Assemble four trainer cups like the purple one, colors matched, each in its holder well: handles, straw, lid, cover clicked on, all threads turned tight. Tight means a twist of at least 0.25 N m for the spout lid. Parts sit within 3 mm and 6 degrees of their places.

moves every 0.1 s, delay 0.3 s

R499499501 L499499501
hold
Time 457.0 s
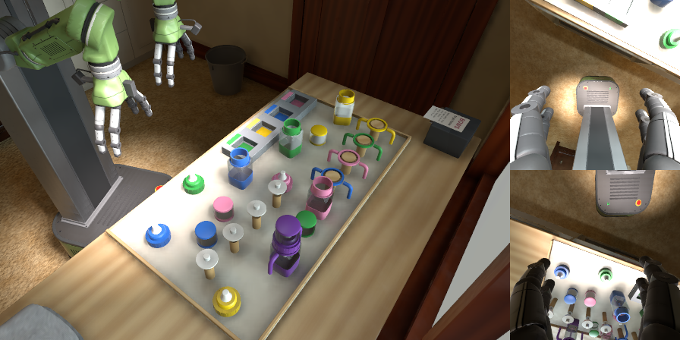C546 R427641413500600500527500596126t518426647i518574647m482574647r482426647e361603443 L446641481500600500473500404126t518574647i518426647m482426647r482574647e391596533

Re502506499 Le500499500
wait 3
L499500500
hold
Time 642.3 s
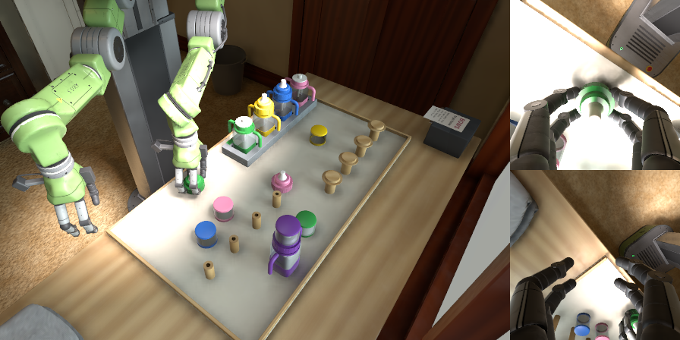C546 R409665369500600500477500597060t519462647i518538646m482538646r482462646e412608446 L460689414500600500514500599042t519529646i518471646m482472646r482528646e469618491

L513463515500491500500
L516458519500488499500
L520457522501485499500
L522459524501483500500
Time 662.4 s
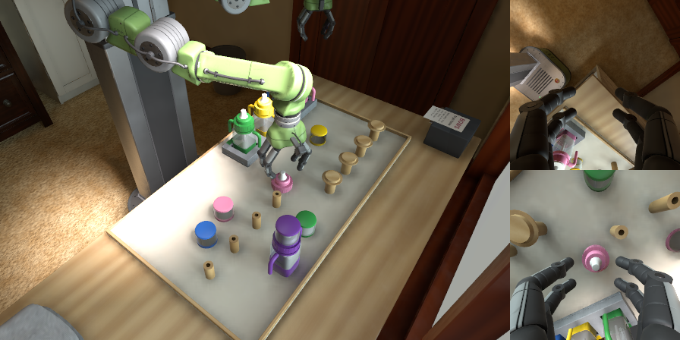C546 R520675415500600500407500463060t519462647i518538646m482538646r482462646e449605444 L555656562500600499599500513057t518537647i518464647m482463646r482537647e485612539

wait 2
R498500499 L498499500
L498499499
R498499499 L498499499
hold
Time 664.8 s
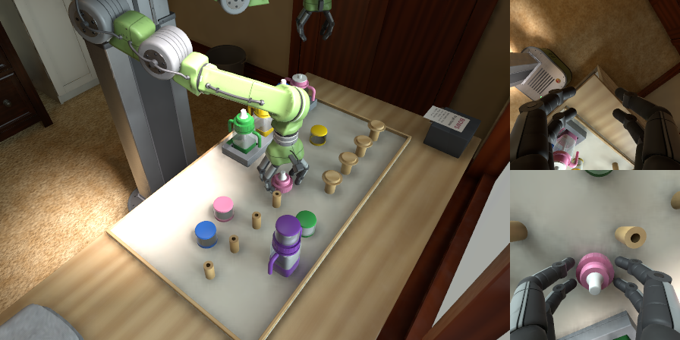C546 R520688415500600500407500463054t519465647i518535647m482535647r482464647e450609443 L555656562500600500599500513057t518537647i518464647m482463646r482537647e484612539

Rt500507497i500488496m500487496r500512496
Rt500513495i500481493m500479493r500519493
Ri500482494m500481494r500519494
Ri500483495
R499498500
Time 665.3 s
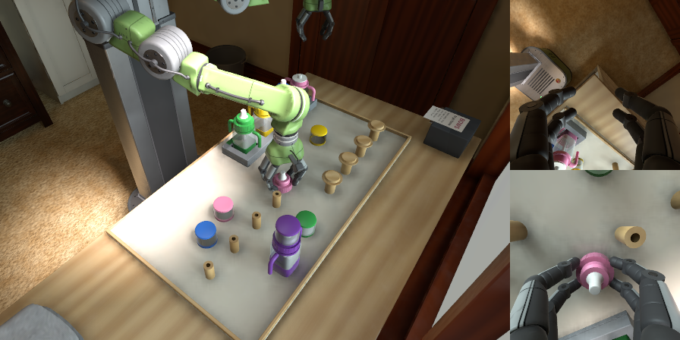C546 R520688415500600500407500463040t519472646i518528646m482529646r482471646e450609443 L555656562500600500599500513057t518537647i518464647m482463646r482537647e484612539

R499493503500498500500
R501485510500496500500
R503476517500493500500
R503469524500489500500
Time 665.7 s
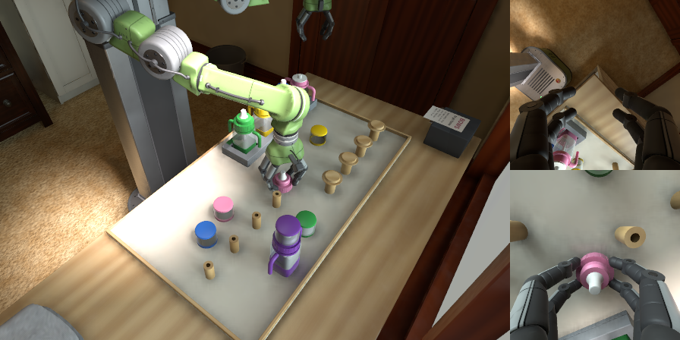C546 R520688415500600500407500463039t519473646i518528646m482528646r482472646e450609443 L555656562500600500599500513057t518537647i518464647m482463646r482537647e484612539

R504464529500487500500
R505463533500486500500
R507463536501484500500
R507465538501483500500
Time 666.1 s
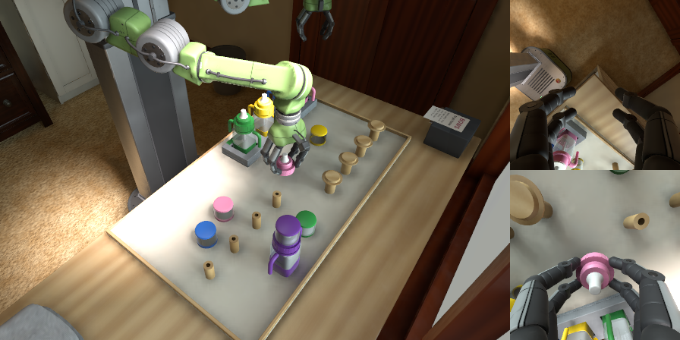C546 R522676423500600500413500451039t519473646i518528646m482528646r482472646e449607446 L555656562500600500599500513057t518537647i518464647m482463646r482537647e484612539

R506468539500482501500
R506471540500482501500
R507474540501482500500
R507478540501482500500
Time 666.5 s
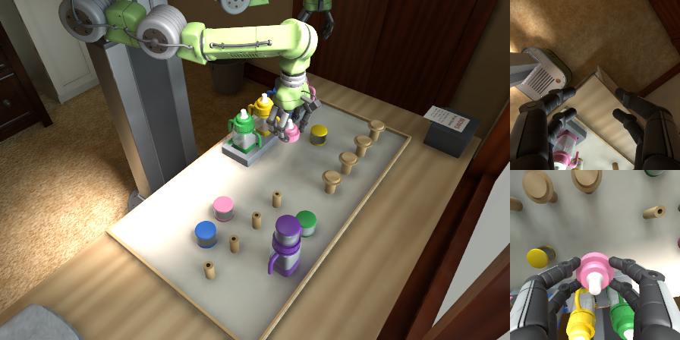C546 R525661439501600500427500431039t519473646i518528646m482528646r482472646e448601452 L555656562500600500599500513057t518537647i518464647m482463646r482537647e484612539

R507483540501482500500
R507486540501482500500
R506490540500483500500
R506493540500483500500
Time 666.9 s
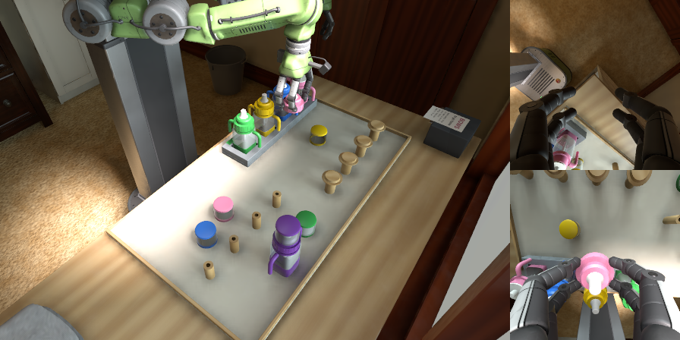C546 R529650459500600500452500412039t519473646i518528646m482528646r482472646e452594459 L555656562500600500599500513057t518537647i518464647m482463646r482537647e484612539

R507496540501482500500
R507497540501482500500
R506499540500482500500
R506499540501482499500
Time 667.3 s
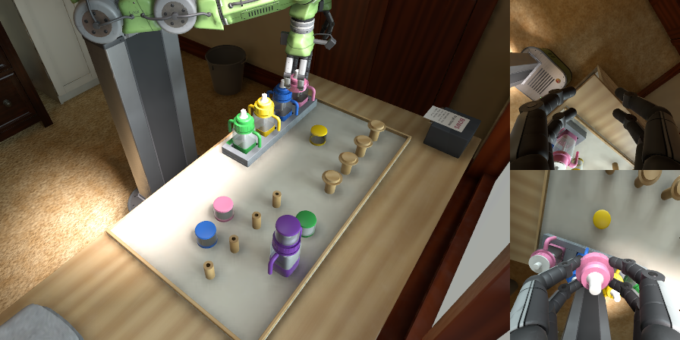C546 R532647475500600500474499403039t519473646i518528646m482528646r482472646e456592464 L555656562500600500599500513057t518537647i518464647m482463646r482537647e484612539

R506502537501483499500
R505506532501486499500
R504510526500489499500e509505513 Le501499500
R503512519500491500500
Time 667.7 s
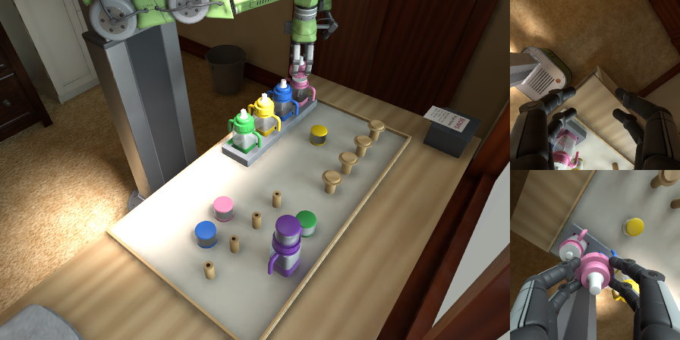C546 R536647493500600500502500400039t519473646i518528646m482528646r482472646e461589471 L555656562500600500599500513057t518537647i518464647m482463646r482537647e484612539

R501510512501494500500
R500506506501497499500
R499502503
hold
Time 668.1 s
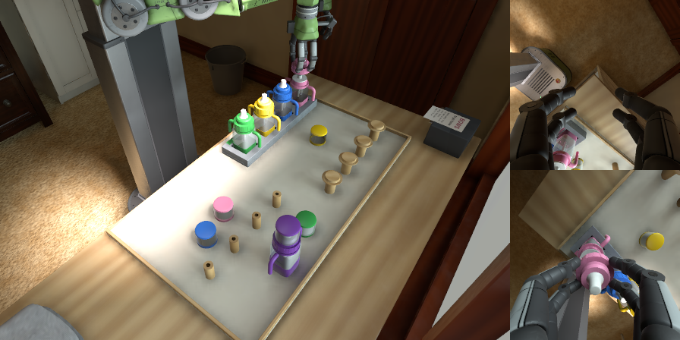C546 R538652504499600500519500402039t519473646i518528646m482528646r482472646e466590478 L555656562500600500599500513057t518537647i518464647m482463646r482537647e484612538

hold
hold
R496506499502500495500
R492511499504500491500
R491513498504500489500
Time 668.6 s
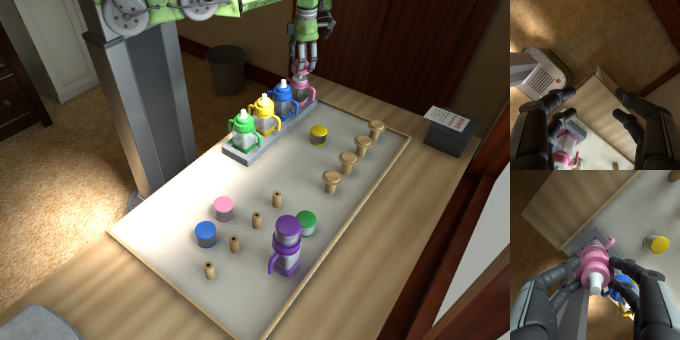C546 R538653505500600500520500402039t519473646i518528646m482528646r482472646e466590478 L555656562500600500599500513057t518537647i518464647m482463646r482537647e484612538

R494512498504500489500
R497509500
R500505501501500498500
R504502502
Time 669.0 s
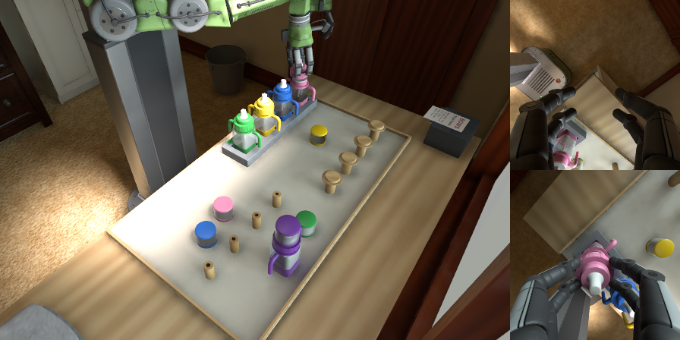C546 R537657504511599504520502402039t519473646i518528646m482528646r482472646e457598475 L555656562499600500599501513057t518537647i518464647m482463647r482537647e484612538

R505501502
R503499501499500503500
R501501500497500507500
R501501501496500509500t499511497i501484495m501481494r501518495
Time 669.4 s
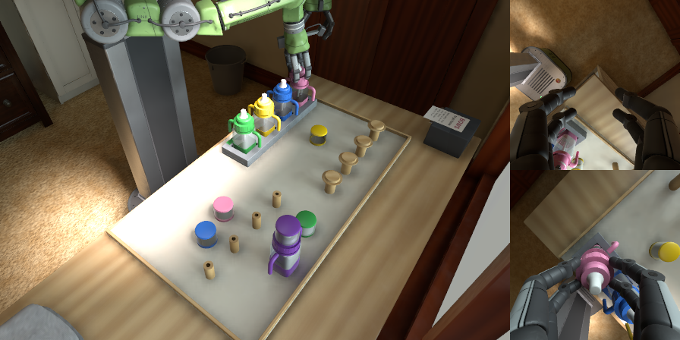C546 R537660505517598506520503402039t519473646i518528646m482528646r482472646e454601474 L555656562500600500599500513057t518537647i518464647m482463646r482537647e484612539

R500502501496500509500i501484495m501481494r501518495
R500502500498500507500i501484495m501482494r501518494 L499500500
R499502500499500504500i501484496m501482495r501518495
R497502499499500502500i501484496m501482495r501518495
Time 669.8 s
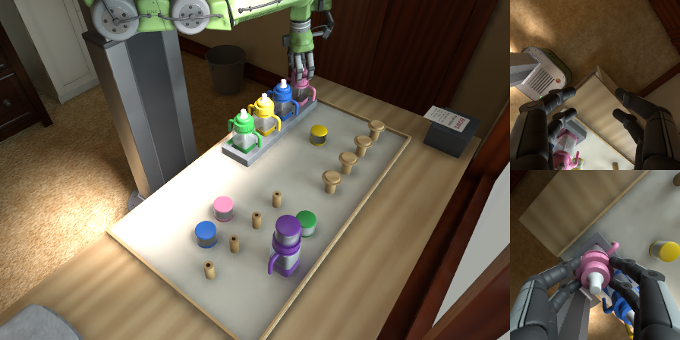C546 R539661505506600502520501402039t519473646i518528646m482528646r482472646e463596477 L555656562500600500599500513057t518537647i518464647m482463646r482537647e484612538

Ri501484496m501482495r501518495
Ri501484495m501482494r501518494
R498502500i501484495m501482494r501518494
Ri501484495m501482494r501518494
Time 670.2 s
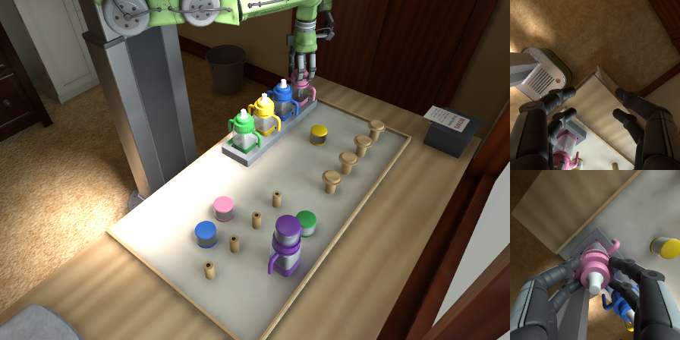C546 R539662505500600500520500402038t519473646i518527646m482528646r482472646e466594478 L555656562500600500599500513057t518537647i518464647m482463646r482537647e484612538

Ri501484496m501482495r501518495
R498501500500503500500i501484496m501481495r501518495
R498502500500522500500i501484496m501481495r501518495
R498502500500544500500i501484495m501481494r501518495
R498502500500553500500i501484495m501481494r501518495
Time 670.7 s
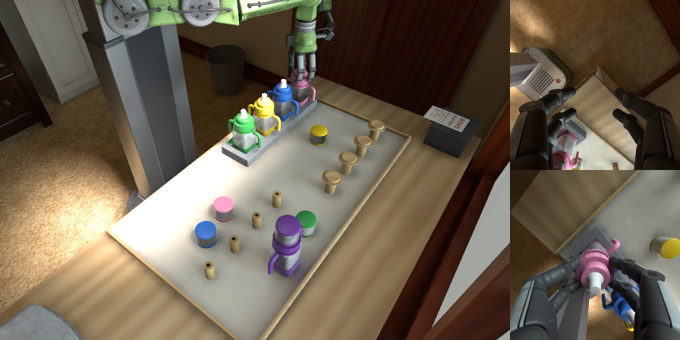C546 R539662505500600500520500402038t519473646i518527646m482528646r482472646e466594478 L555656562500600500599500513057t518537647i518464647m482463646r482537647e484612538

R498502500500555501500i501484495m501481494r501518495
R498502500500555501500i501484496m501481495r501518495
R498502500500555500500i501484496m501481495r501518495
R499502500500555500500i501484496m501481495r501518495
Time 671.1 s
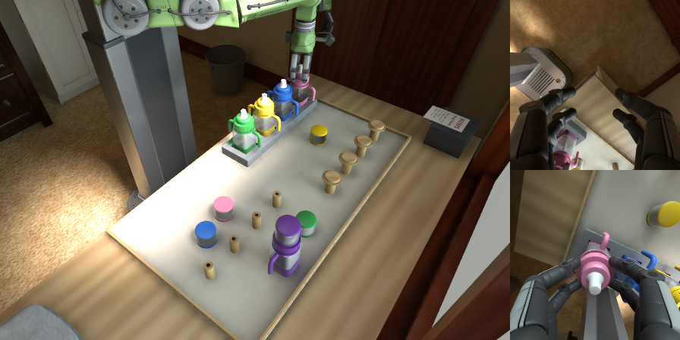C546 R539662505501600500458500409038t519473646i518527646m482528646r482472646e466597478 L555656562500600500599500513057t518537647i518464647m482463646r482537647e484612538

R499502500500555500500i501484495m501481494r501518495e501502500
R499502500501555500500i501484495m501481494r501518495
R499502500501555500500i501484496m501481495r501518495
R499502500500555500500i501484496m501481495r501518495
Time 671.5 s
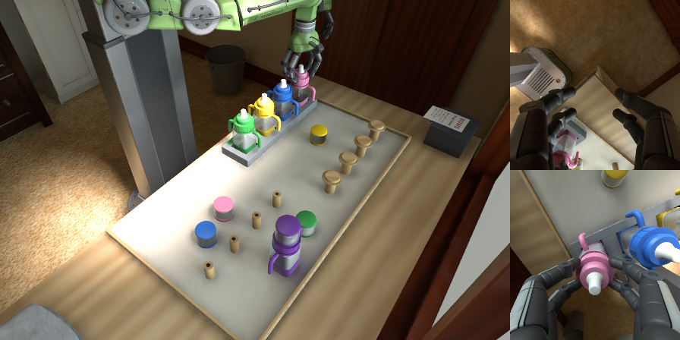C546 R539662505500600500405500470038t519473646i518528646m482528646r482472646e466600478 L555656562500600500599500513057t518537647i518464647m482463646r482537647e484612538

R499502500500555500500i501484496m501481494r501518495
R499502500500555500500i501484496m501481494r501518495
R499502499501555500500i501484496m501481494r501518495
R499502500501555500500i501484496m501481495r501518495
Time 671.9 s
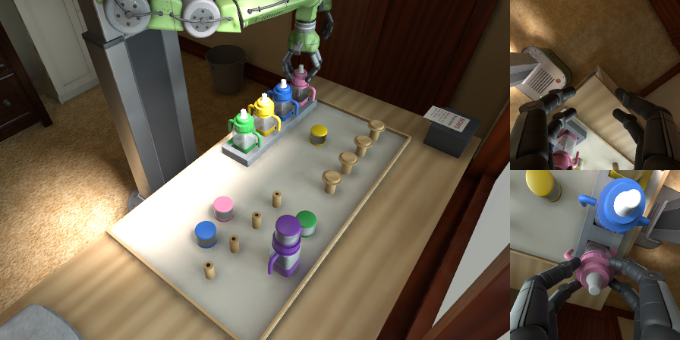C546 R539662505500600500413500550039t519473646i518528646m482528646r482472646e466602478 L555656562500600500599500513057t518537647i518464647m482463646r482537647e484611538

R499502499500555500500i501484496m501481495r501518495
R499502499500555500500i501484496m501481495r501518495
R499502500500555500500i501484496m501481494r501518495
R499502499500555499500i501484496m501481494r501518495
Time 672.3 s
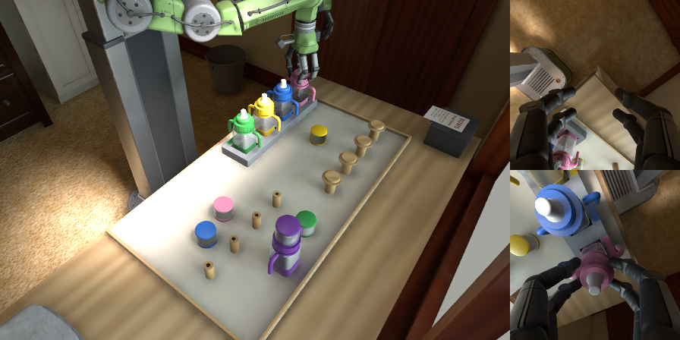C546 R538662505500600500468500595039t519473646i518527646m482528646r482472646e466604478 L555656562500600500599500513057t518537647i518464647m482463646r482537647e484611538

R499502499500555499500i501484496m501481494r501518495
R499502499500555500500i501484496m501482495r501518495
R499502499500555500500i501484496m501482495r501518495
R499502499500555499500i501484496m501481495r501518495
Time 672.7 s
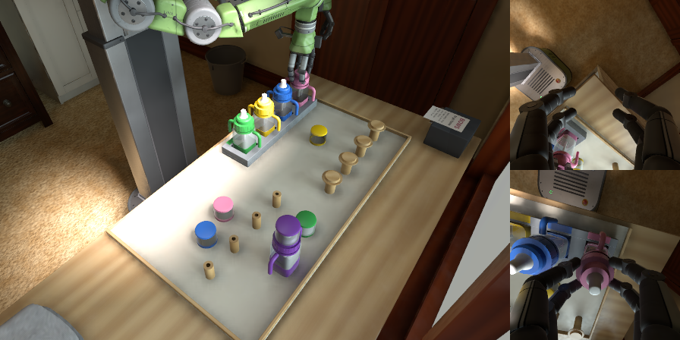C546 R538662505500600500556500583038t519473646i518527646m482528646r482472646e466607478 L555656562500600500599500513057t518537647i518464647m482463646r482537647e484611538

R498502499500551499500i501484496m501481495r501518495
R498502499500532500500i501484496m501482495r501518495
R499502499500512500500i501484496m501481494r501518495
Ri501484496m501481494r501518495
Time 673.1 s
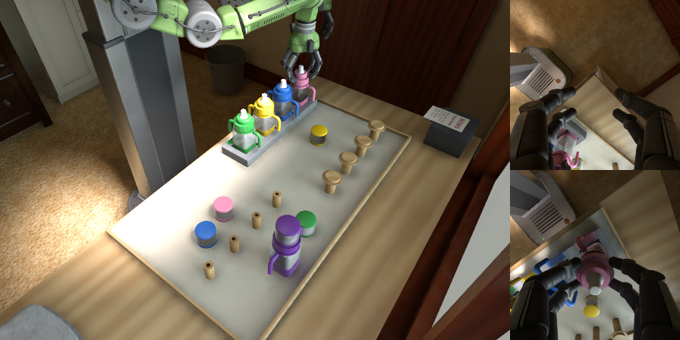C546 R538662505500600500599500516038t519473646i518527646m482528646r482472646e466609478 L555656562500600500599500513057t518537647i518464647m482463646r482537647e484611538

Ri501484496m501481495r501518495
Rt499508498i501488497m501486496r501514496
Rt500503499i500496499m500495499r500505499
Rt500499500i500501500m500501500r500499500
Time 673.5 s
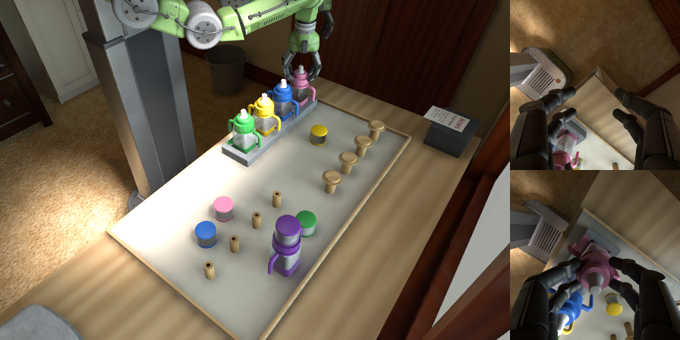C546 R538662505500600500600500497040t519472646i518528646m482529646r482471646e467609478 L555656562500600500599500513057t518537647i518464647m482463646r482537647e484611538

Rt500499500i500501500m500501500r500499500
Rt500498500i500502500m500502500r500499500
Rt500498500i500502500m500502500r500498500
Rt500494500i500506500m500506500r500495500
Rt500493501i500507501r500494501
Rm500504501r500496501
Rt499498501i500502501
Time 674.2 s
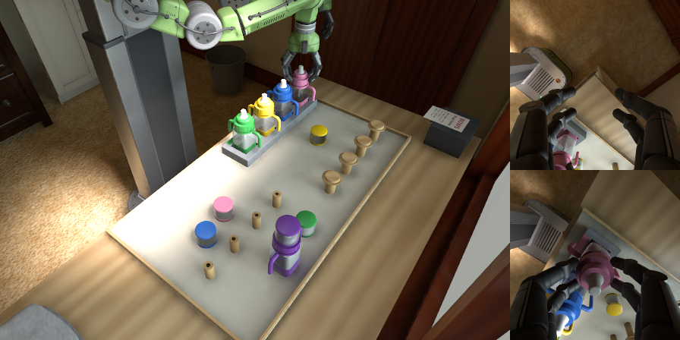C546 R538663505500600500600500497046t519469646i518531646m482531646r482468646e467609478 L555656562500600500599500513057t518537647i518464647m482463646r482537647e484611538

R498499500500496500500
R498499500500478500500
R499499500500458500500
R499499500500450500500
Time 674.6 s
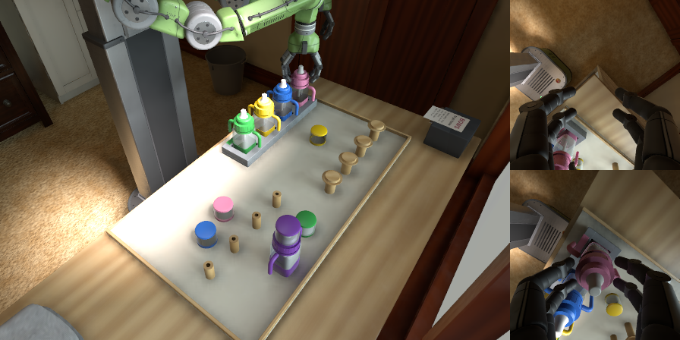C546 R538663505500600500600500497057t518463647i518537647m482536647r482464647e466610478 L555656562500600500599500513057t518537647i518464647m482463646r482537647e484611538

R499499500500448499500
R499499500500447500500
R498499499500448500500e501493500
R499499499500448500500 Le501504500
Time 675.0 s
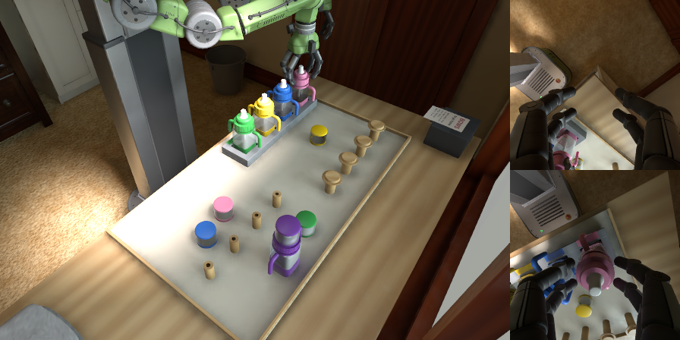C546 R538663505500600500583500556057t518463647i518536647m482536647r482464647e466609478 L555656562500600500599500513057t518537647i518464647m482463646r482537647e484611538

R499500500500448500500
R498500500500448500500
R498499500500448500500
R499499500500448500500
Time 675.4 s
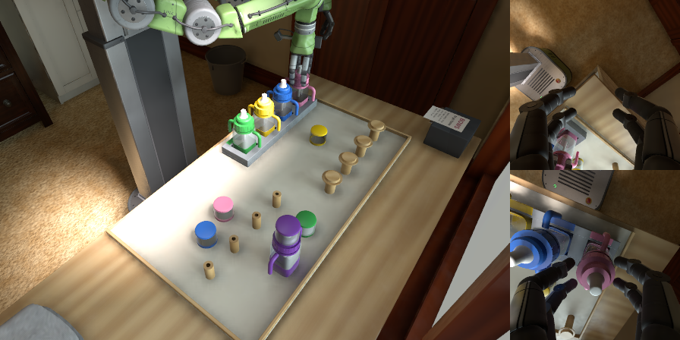C546 R538663505500600500518500598057t518463647i518536647m482536647r482464647e466606478 L555656562500600500599500513057t518537647i518464647m482463646r482537647e484612538

R499498500500448500500
R498499499500448500500
R499499500500448499500
R499499500500447499500
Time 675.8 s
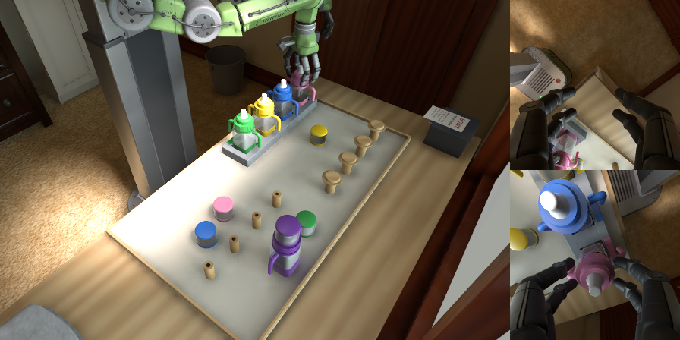C546 R538663505500600500435500576057t518463647i518536647m482536647r482464647e466604478 L555656562500600500599500513057t518537647i518464647m482463646r482537647e484612539

R498499500500447500500
R499499500500448500500
R499499500500448500500
R498500500500448500500
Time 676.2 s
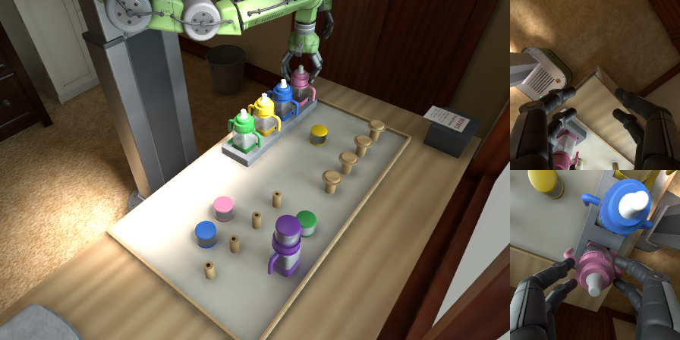C546 R538663505500600500401500515057t518463647i518536647m482536647r482464647e466603478 L555656562500600500599500513057t518537647i518464647m482463646r482537647e484612539

R498499500500448500500
R499499500500448500500
R499499499500448500500
R499499499500448499500
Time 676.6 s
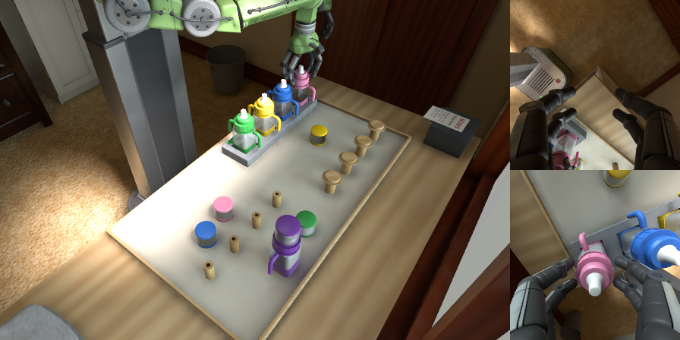C546 R538663505500600500420500440057t518463647i518536647m482536647r482464647e466601478 L555656562500600500599500513057t518537647i518464647m482463646r482537647e484612539

R498499500500448500500
R499499500500448500500
R499499500501448500500
R499499500500448500500
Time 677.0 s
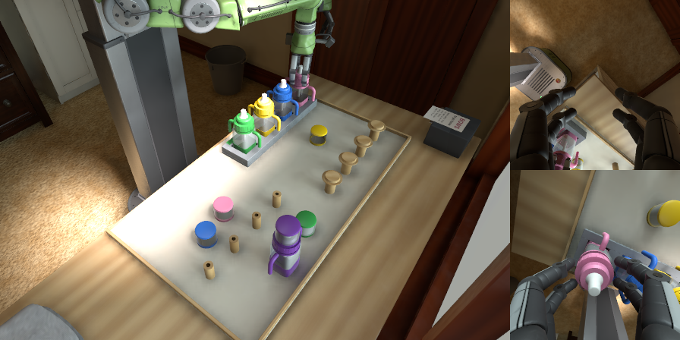C546 R538663505500600500496500400057t518463647i518536647m482536647r482464647e466598478 L555656562500600500599500513057t518537647i518464647m482463646r482537647e484612539

R499499500500451500500e501490501 Le501501500
R498499500500469500500
hold
hold
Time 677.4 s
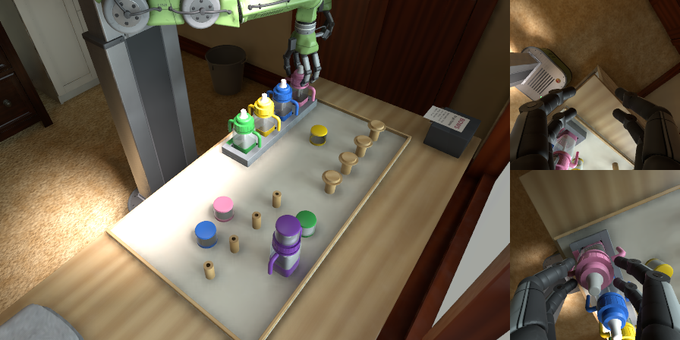C546 R538663505500600500561500420057t518463647i518536647m482536647r482464647e466595478 L555656562500600500599500513057t518537647i518464647m482463646r482537647e484612539

hold
Rt500506500i500494500m500494500r500506500
Rt500512500i500488500m500489500r500511500
Rt500513500i500488500m500488500r500512500
Rt500502499i500497499m500497499r500503499
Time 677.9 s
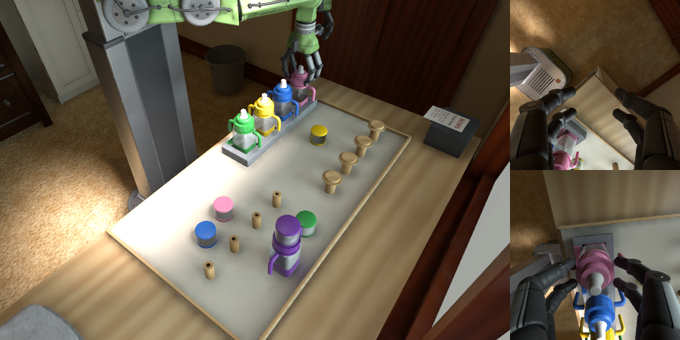C546 R538663505500600500574500432054t518465647i518535647m482535647r482465647e466594478 L555656562500600500599500513057t518537647i518464647m482463646r482537647e484613539

Rt500506497i500490497m500491497r500509497
Rt500510496i500485495m500486495r500513495
R499499500500511500500i500485496m500486496r500514496
R499499500500532500500t500511497i500483495m500484496r500515496
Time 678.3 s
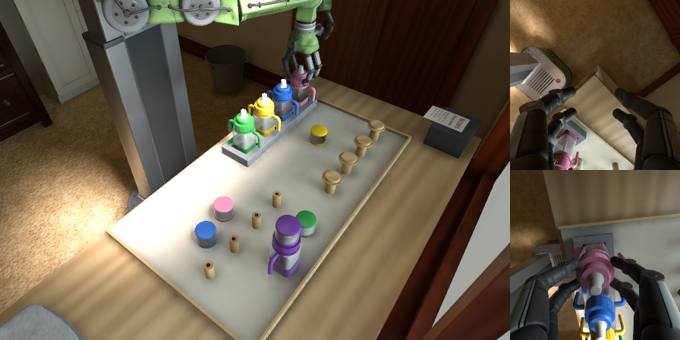C546 R538663505500600500574500432044t518470647i518530647m482530647r482471647e466594478 L555656562500600500599500513057t518537647i518464647m482463646r482537647e484613539

R499499500500547499500t500513497i500482495m500483496r500517496
R499499500500552499500i500481494m500482495r500518495
R498499500500552500500t500513496
R499499499500552500500
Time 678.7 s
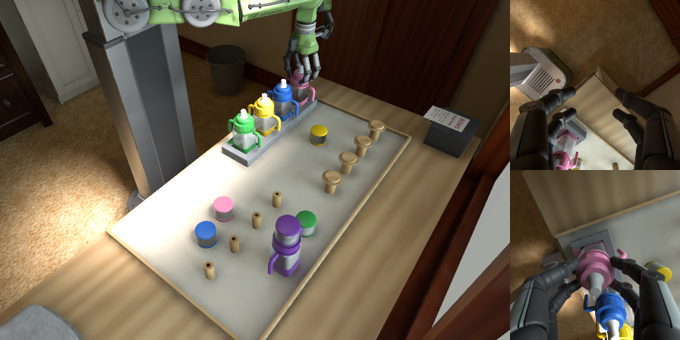C546 R538663505500600500540500408041t518471646i518528646m482528646r482472646e466596478 L555656562500600500599500513057t518537647i518464647m482463646r482537647e484613539

R499499499500552500500
R499499500500552500500
R499499500500552499500
R499499500500552499500
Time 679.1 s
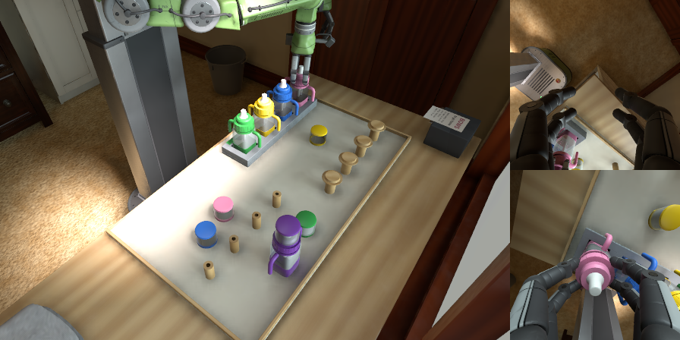C546 R538663505500600500472500404041t519472646i518528646m482528646r482472646e466598478 L555656562500600500599500513057t518537647i518464647m482463646r482537647e484613539

R498500500500552500500
R499500500500553500500
R499499500500552500500
R499499500500552500500
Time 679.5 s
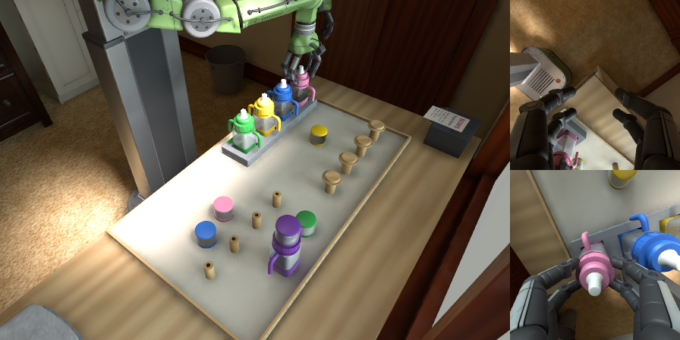C546 R538663505500600500408500462041t519472646i518528646m482528646r482472646e466602478 L555656562500600500599500513057t518537647i518464647m482463646r482537647e484613539

R499499500500552500500
R499499499500552500500
R499499499500552500500
R499499500500552499500
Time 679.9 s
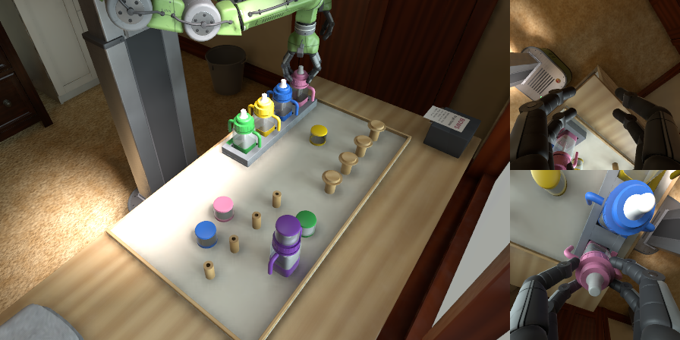C546 R538663505500600500408500539041t519472646i518528646m482528646r482472646e466604478 L555656562500600500599500513057t518537647i518464647m482463646r482537647e484613539

R499499500500552499500
R498500500500552500500
R498500500500552501500
R499500500500552500500
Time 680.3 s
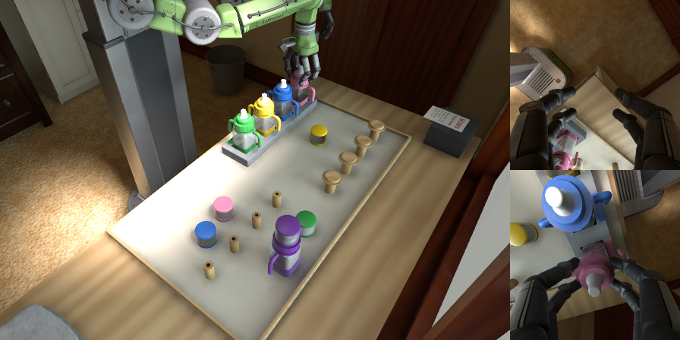C546 R539663505501600501463500593041t519472646i518528646m482528646r482472646e466607478 L555656562500600500599500513057t518537647i518464647m482463646r482537647e484613539

R499499500500552500500
R498499500500553500500
R499499499500552500500
R499499500500552500500
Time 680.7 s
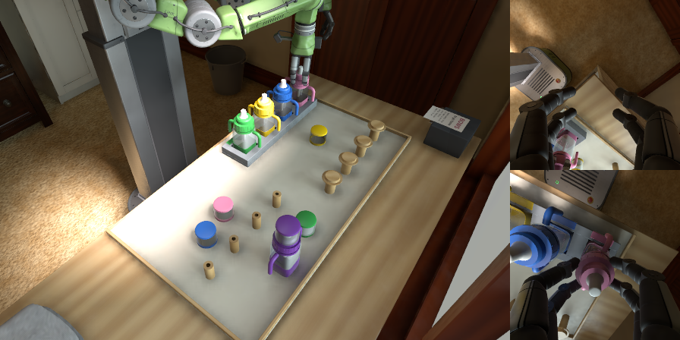C546 R538664505500600500540500592041t519472646i518528646m482528646r482472646e466608478 L555656562500600500599500513057t518537647i518464647m482463646r482537647e484613539

R499499500500541500500
R499499500500520500500
hold
hold
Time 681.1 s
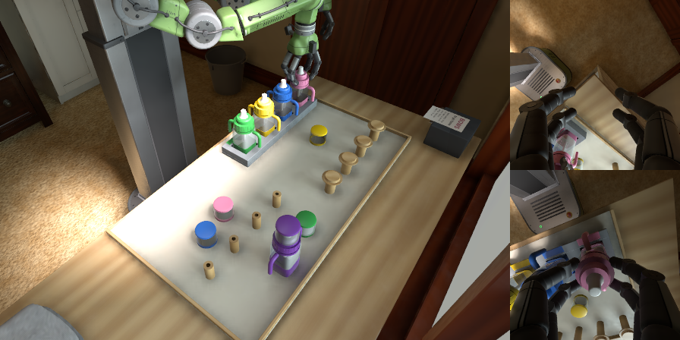C546 R538664505500600500588500548041t518471646i518528646m482528646r482472646e466609478 L555656562500600500599500513057t518537647i518464647m482463646r482537647e484613539

Rt500510498i501487497m501486497r501513497
R499498499t500503499i500495499m500495499r500505499
Rt500499500i500501500m500501500r500499500
Rt500499500i500501500m500501500r500499500
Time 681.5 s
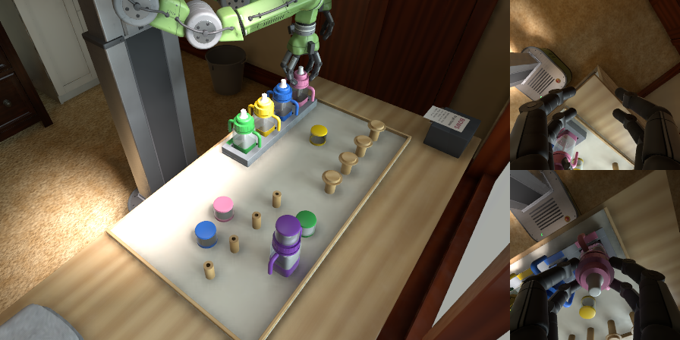C546 R538664505500600500591500541041t518471646i518528646m482528646r482472646e466609478 L555656562500600500599500513057t518537647i518464647m482463646r482537647e484613539

R498498500t500499500i500501500m500502500r500498500
Rt500499500i500501500m500502500r500498500
Rt500495500i500505500m500506500r500494500
R499497500i500506500r500493500
R499488500t500497500r500495500
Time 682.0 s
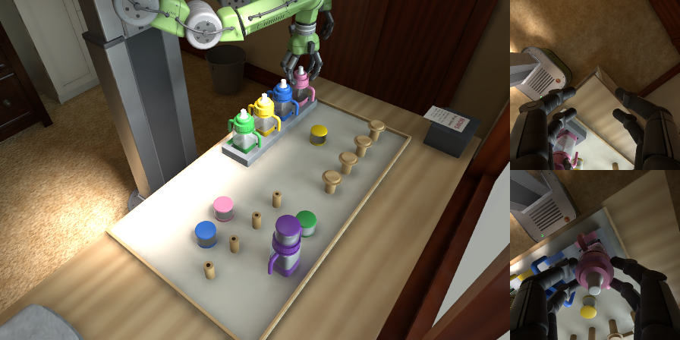C546 R538663505500600500592500539047t518468646i518531646m482530646r482469646e466609478 L555656562500600500599500513057t518537647i518464647m482463646r482537647e484613539

R498477498r500498500
R498469491500501500500i500501500
R498468480
R498475466500501500500
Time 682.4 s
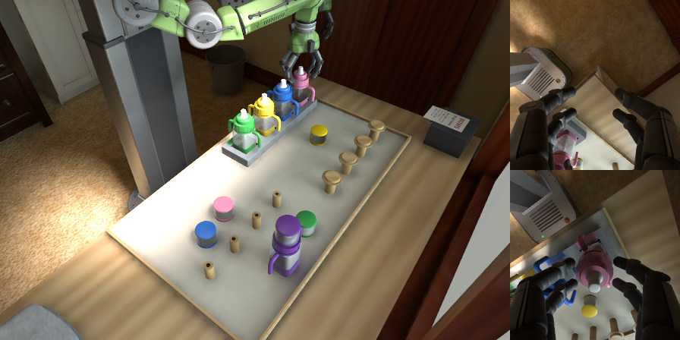C546 R539660505500600500592500538056t518464646i518536646m482535646r482463646e467608478 L555656562500600500599500513057t518537647i518464647m482463646r482537647e484613539

R497485454500502500500
R496492449500502500500
R496496448499502501500
R497499448499502501500
